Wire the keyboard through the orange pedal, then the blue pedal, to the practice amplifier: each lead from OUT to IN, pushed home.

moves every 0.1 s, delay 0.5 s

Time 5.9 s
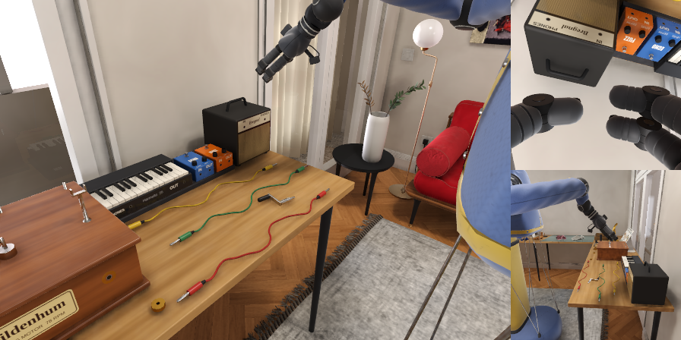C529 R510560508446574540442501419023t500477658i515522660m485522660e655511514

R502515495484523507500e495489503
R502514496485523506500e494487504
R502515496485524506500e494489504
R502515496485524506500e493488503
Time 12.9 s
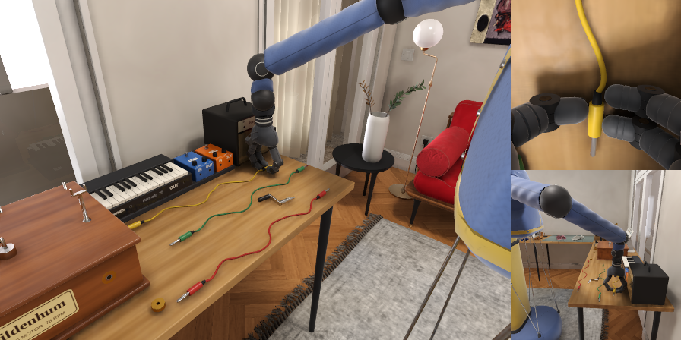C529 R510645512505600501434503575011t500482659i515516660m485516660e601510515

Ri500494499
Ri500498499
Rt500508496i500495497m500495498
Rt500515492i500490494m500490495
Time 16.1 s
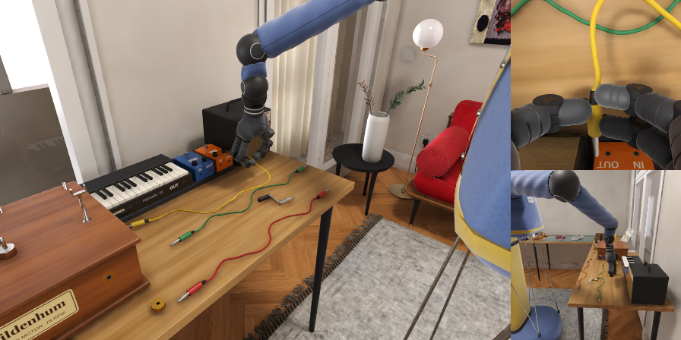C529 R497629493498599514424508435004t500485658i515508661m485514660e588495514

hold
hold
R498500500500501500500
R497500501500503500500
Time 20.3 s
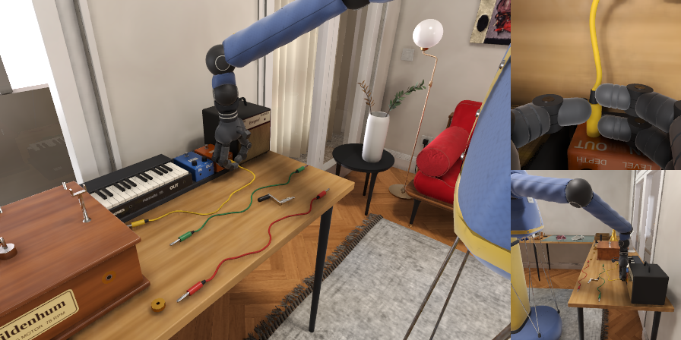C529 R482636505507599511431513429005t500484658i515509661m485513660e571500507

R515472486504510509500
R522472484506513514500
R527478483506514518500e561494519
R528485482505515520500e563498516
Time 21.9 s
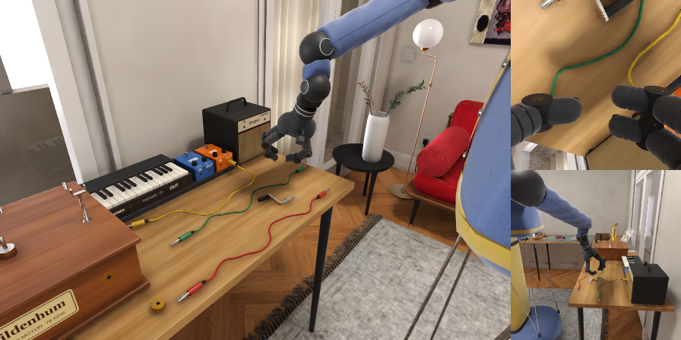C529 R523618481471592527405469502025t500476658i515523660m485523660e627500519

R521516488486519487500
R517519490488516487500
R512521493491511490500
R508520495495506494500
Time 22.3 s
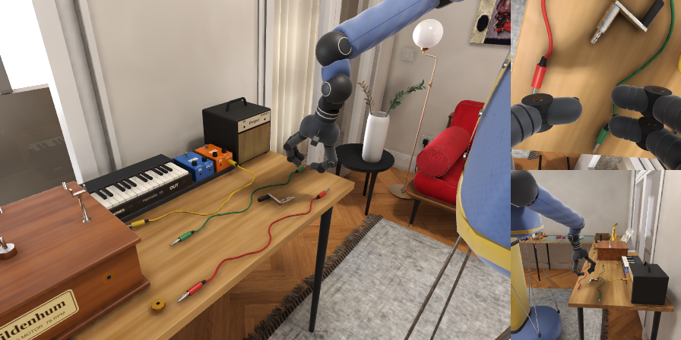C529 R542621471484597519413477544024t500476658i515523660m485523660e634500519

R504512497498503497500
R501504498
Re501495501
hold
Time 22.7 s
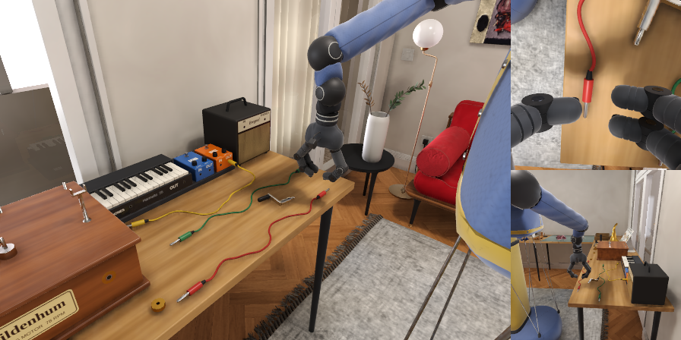C529 R549627467501600505423498564024t500476658i515523660m485523660e631501519

hold
R499510501
R499519502
R500522501
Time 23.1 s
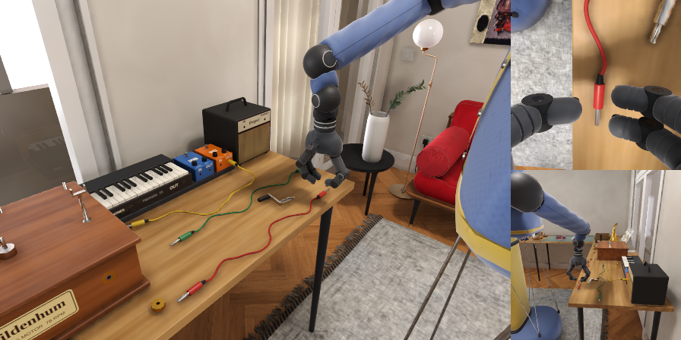C529 R551631466505600501426503567024t500476658i515523660m485523660e629504519

R500520500501500500500
R500517499
R500514498
R501511498
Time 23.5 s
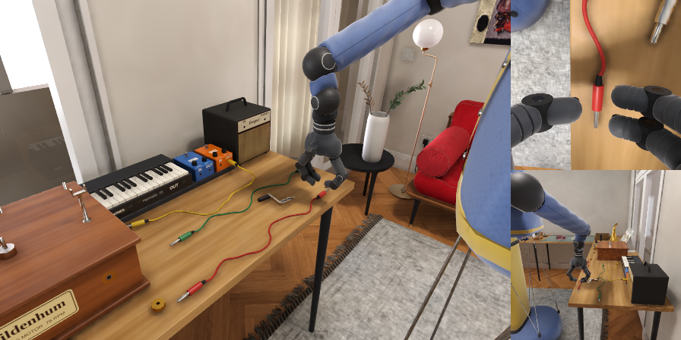C529 R551634467505600501426503567024t500476658i515523660m485523660e629504519

R501509499
hold
hold
hold
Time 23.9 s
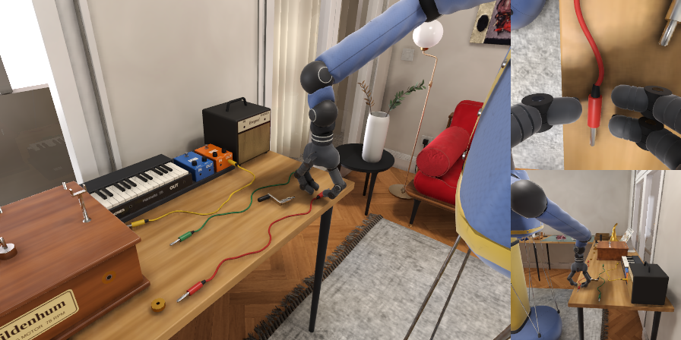C529 R550642467505600502426503567024t500476658i515523660m485523660e627509518

R500501498
R500502498
hold
hold
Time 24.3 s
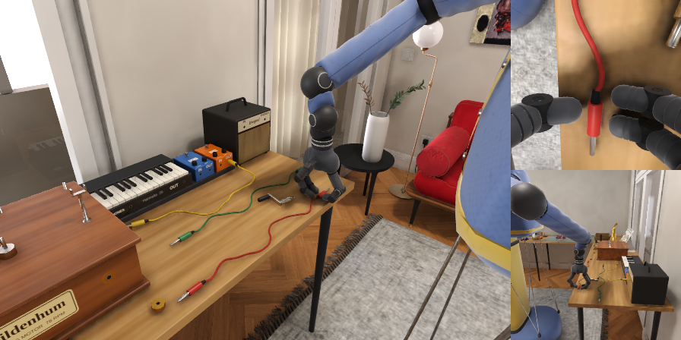C529 R551645467505600502426502567024t500476658i515522660m485523660e627511517

Rt500504500i500497501m500495500
R501501498t500505500i500496501
Ri500496501m500495500
Rt500503500i500496501m500495500
Rt500503500i500496500m500495499
Rt500503500i500496501m500495500
Rt500504500i500496501m500495500
Rt500498500i500496501m500501500
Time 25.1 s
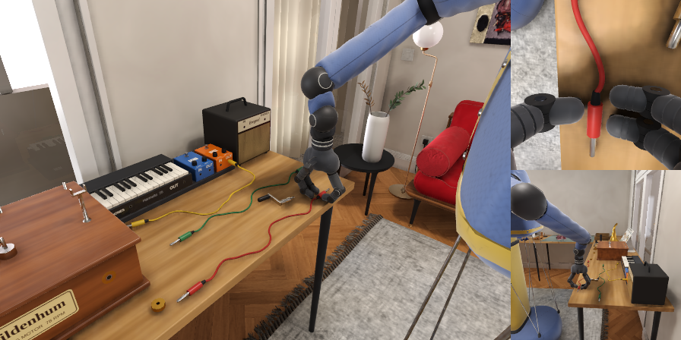C529 R551645467505600502426502567019t500479658i515520659m485520660e627511517

Ri500495500m500501499
Ri500495500
Ri500495500
Ri500495500
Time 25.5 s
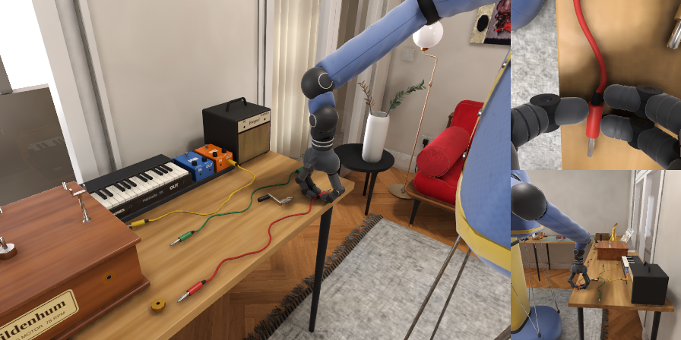C529 R551645467505600502426502567010t500482659i515515659m485515660e627511517

Ri500495500
Ri500495500
Rt500502499i500501500
R501500499t500509496i500496497m500495498e500495501
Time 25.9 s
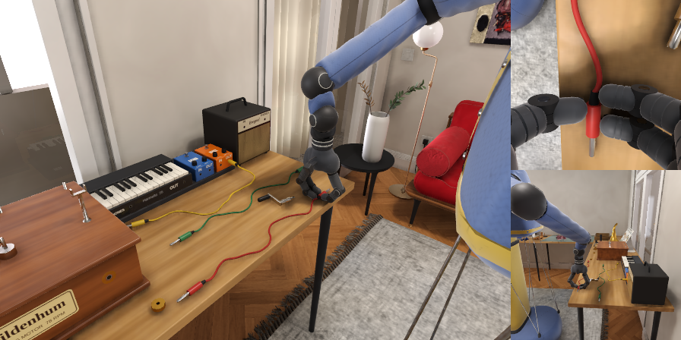C529 R551645467505600502426502567010t500480659i515511660m485515660e627511517

R500494499500499500500t500516492i500491494m500489495
R499485499500497500500t500519489i500486492m500485492
R497475499501495502500t500518489i500485491
R495468500503493503500
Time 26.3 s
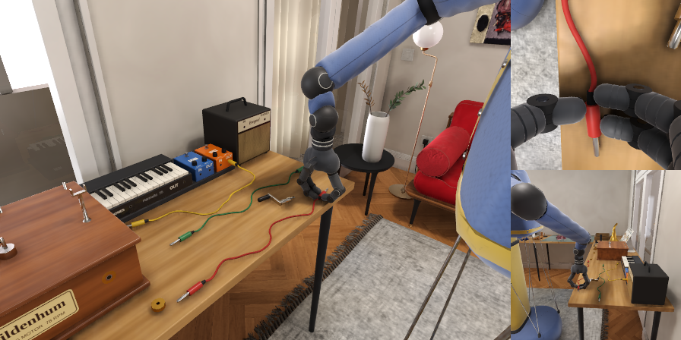C529 R551645467505600502426502567009t500480659i515507660m485515660e627511517

R491459501507489507500i500484491m500486493e512478503
R484452503511484511500t500518489e514475503
R478454505514481512500
R473463507515480511500
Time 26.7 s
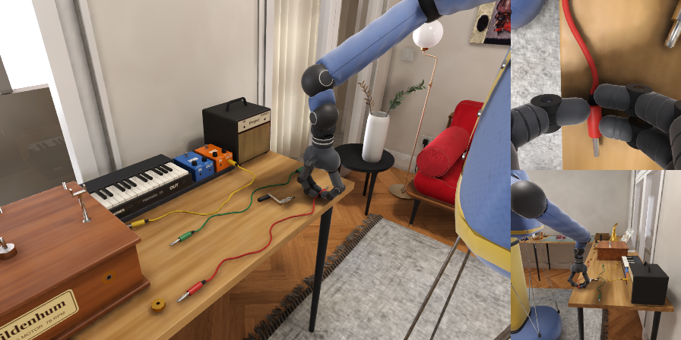C529 R550641467504600502424502565004t500484658i515508660m485513659e628507518

R466472509514477508500i500483490m500485492
R461480511513475504500
R456488512512473500500e484494502
R454494512510473498500e481493501
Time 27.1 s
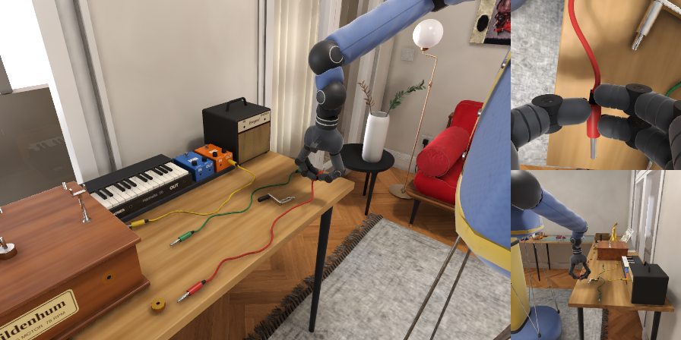C529 R546625468493599511415488552004t500484658i515508660m485513660e631500519

R454499513509473495500e476495500
R454504513508474492500e468496500
R458510512507476489500e457496496
R460515510506477485500
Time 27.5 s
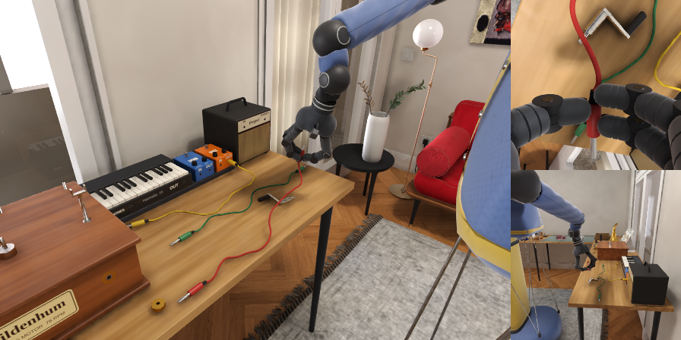C529 R532612473475594525406470518004t500484659i515508661m485512660e629497520

R465521509505479481500
R470525507504482479500
R475529506502485478500
R478532505501488476500e426508473
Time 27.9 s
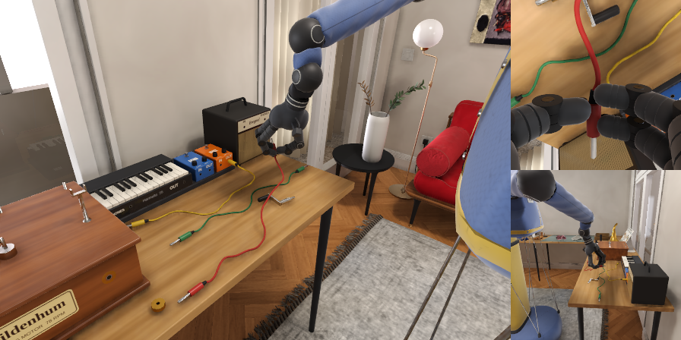C529 R512611479472592527405478476004t500484659i515507661m485512660e616495519

R479531507500490477500e424500468
R476527510500491481500e429495466
R478519512500494487500e446493471
R484513511500497493500e464494479
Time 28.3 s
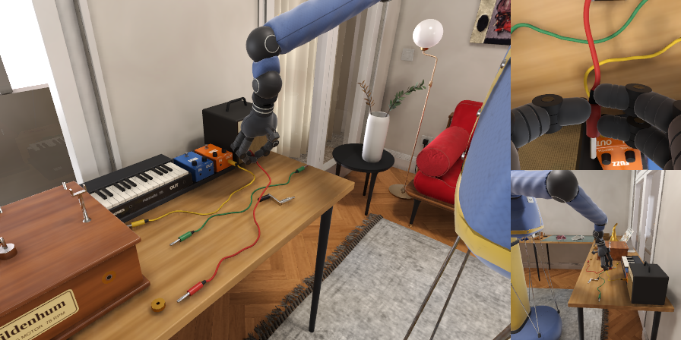C529 R497620483488596527415504447004t500484659i515507661m485512660e590495515

R491504507e481494489
R497501502
hold
hold
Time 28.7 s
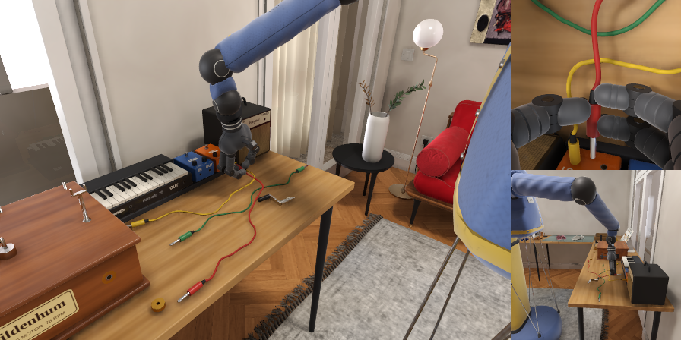C529 R488633487515595527431529434004t500484659i515508661m485512660e559497502

hold
R497500500500502499500
R494499502498505498500
R492498504
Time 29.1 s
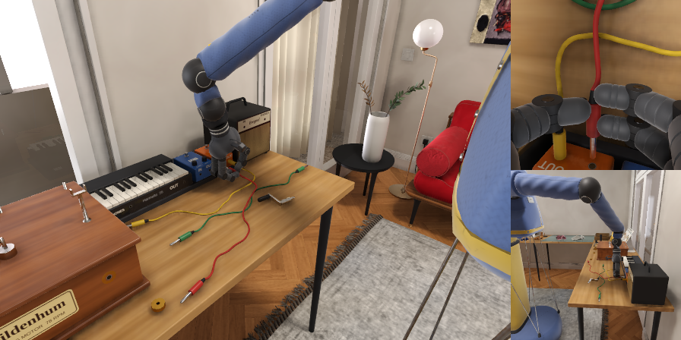C529 R484636490520594527435533432004t500484659i515508661m485512660e550495496

R491499507500502499500
R491500508
R491500507500500500500
R491499507500498500500
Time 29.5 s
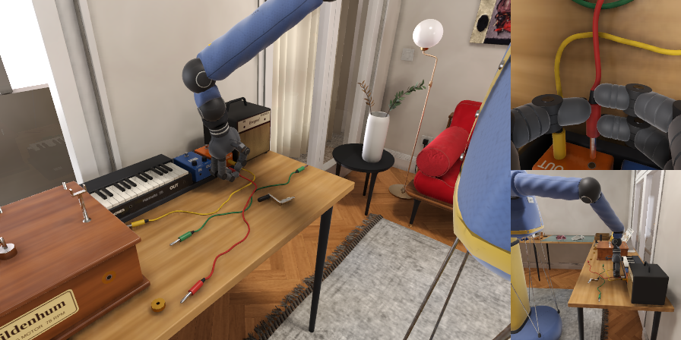C529 R483636491521594526434534433004t500484659i515508661m485512660e549495496

R490499509500497500500
R490500509
R488500510t500519488m500485491
R489500509
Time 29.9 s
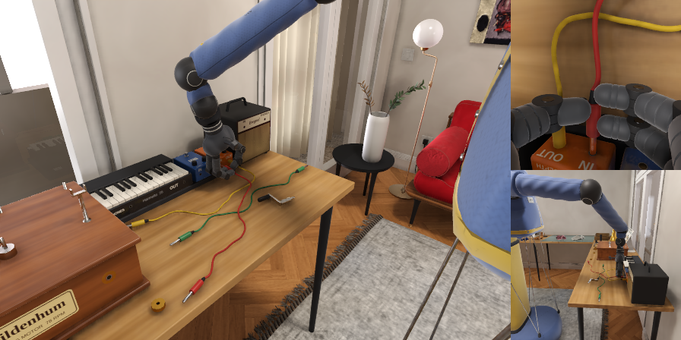C529 R479636494524594524432534435004t500484659i515508661m485512660e546496494

hold
R497500502
R500500499500500500500
R501499499
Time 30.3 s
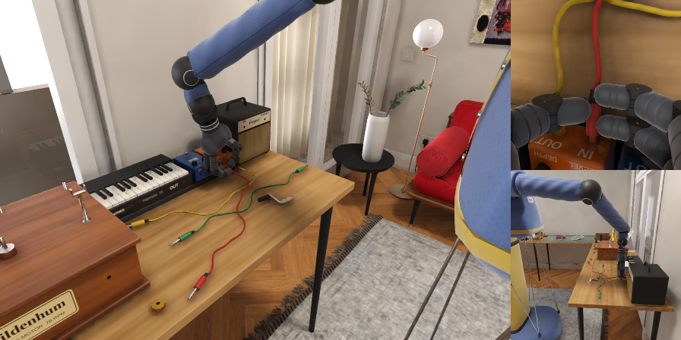C529 R477636496524594524434534433004t500484659i515508661m485512660e545497492

hold
hold
R501500498t500518489i500484490m500487492
Rt500509494i500495494m500495495
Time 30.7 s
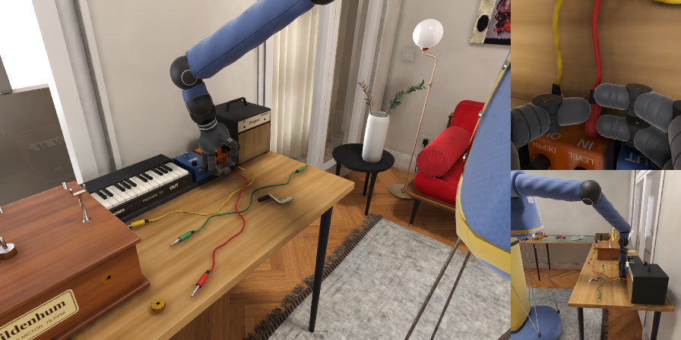C529 R475636497523594525434534432004t500484659i515508661m485512660e544497492

R501500498t500497498i500509498m500506499
Rt500492500i500513499m500510500
Rt500491501i500515500m500511501
R501497497500501501500i500510501m500510501
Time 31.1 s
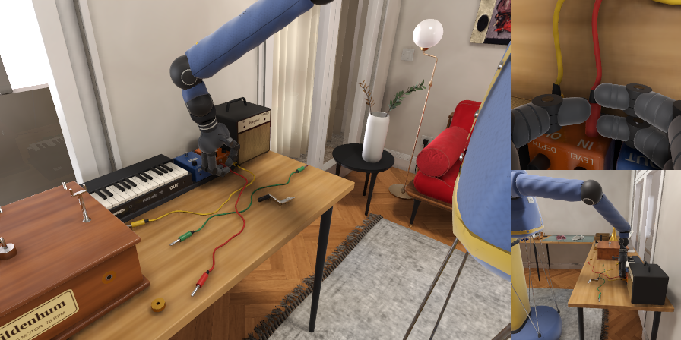C529 R475636497523594524435534432004t500484659i515508661m485512660e544496492

R503488493501503503500t500498500i500504500
R506478490502505506500m500501500e516483513
R513474488502507512500i500499500m500498500e533474524
R521475488502509518500e552475533
R526481490501509522500m500498500e566483536
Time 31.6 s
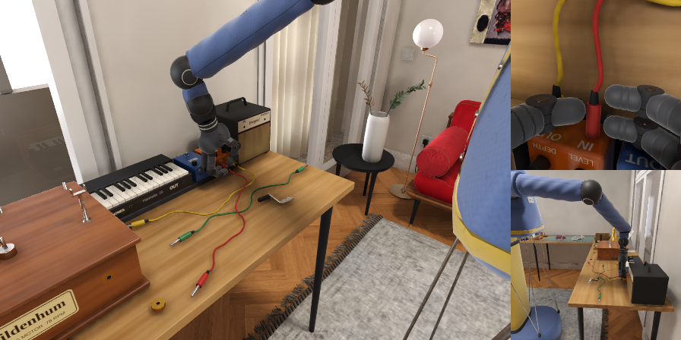C529 R476636497523594524435534432020t500478658i515519660m485520660e544496492

R527485494501509523500e574493535
R530491497500510522500e577502531
R531492500499512522500e580505526
R538496503498515520500e582508522
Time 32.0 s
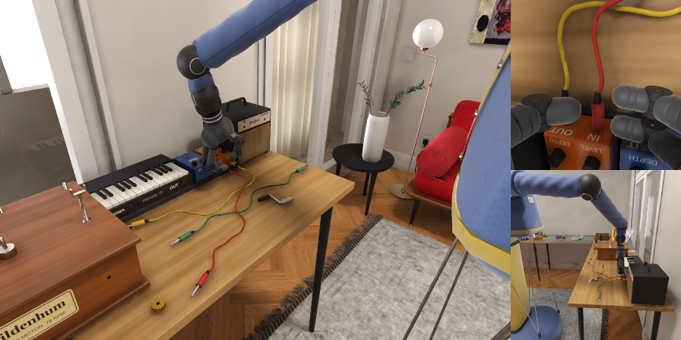C529 R478628494515595525427528438026t500475658i515523660m485524660e553489499

R541494507497519518500e580507517
R545497512495522515500e576506511
R545499516494524511500
R544500517493525507500
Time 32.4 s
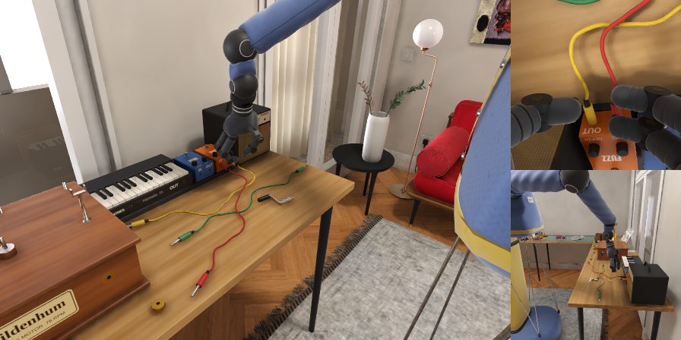C529 R489621491488596527414504449025t500476658i515522660m485523660e581485513

R542502517493526504500
R540504516491525501500
R537505515489524498500e527496499
R532507512487522494500e513493500
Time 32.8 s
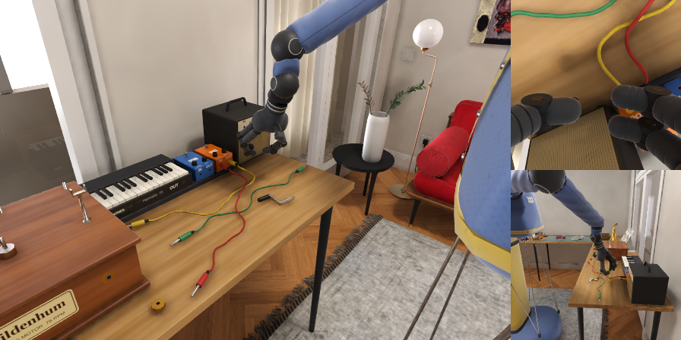C529 R505619495471591529406479474025t500476658i515522660m485523660e612488519

R526509508485520490500
R521513507484519488500
R518518506485517487500
R514520504490512490500
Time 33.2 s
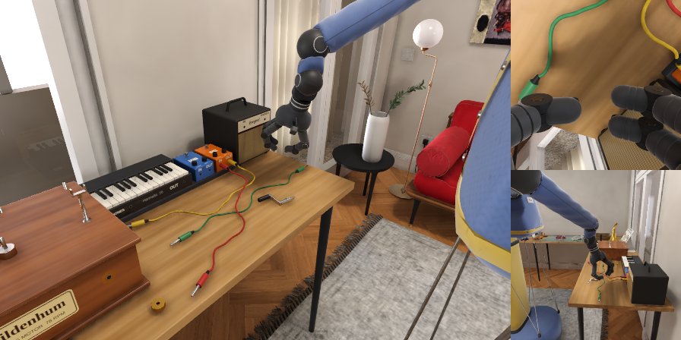C529 R523619502475593528405471513025t500476658i515522660m485523660e632490520

R508520501494507494500
R504514499
hold
R500500499
